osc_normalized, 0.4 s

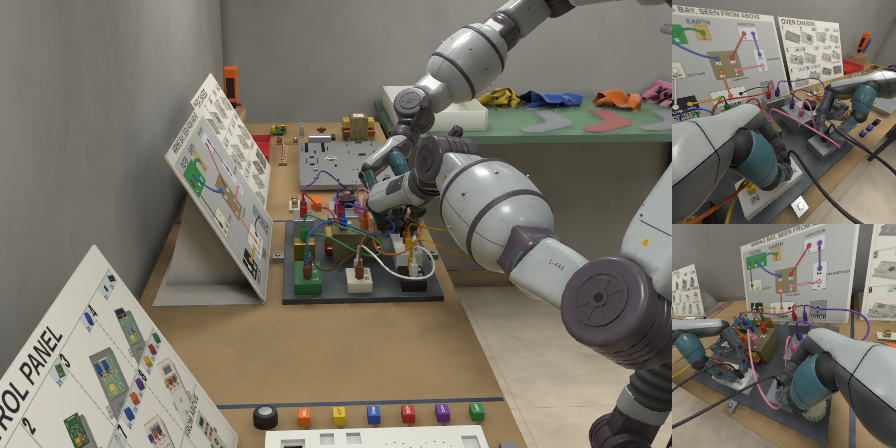R 464 -398 66, -23 66 -72, 97 16 -16, 0, tips 21 45 153, 25 71 155, 9 56 80. L 465 -273 64, -24 -50 -83, -94 34 7, 0, tips 21 -44 153, 25 -70 154, 9 -56 79. Base. Camera 658 1147 582, -4 -94 -34, -100 5 0

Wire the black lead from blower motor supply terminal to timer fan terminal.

[-0.002, 0.009, 0.007, 0.000, 0.000, 0.000, 0.87, -0.004, -0.095, 0.019, -0.015, 0.098, 0.019, 0.000, -0.007, 0.065, 0.000, 0.000, 0.000, 0.000, 0.000, 0.000, 1.00, 0.000, 0.000, 0.000, 0.000, 0.000, 0.000, 0.000, 0.000, 0.000, 0.000, 0.000, 0.000]
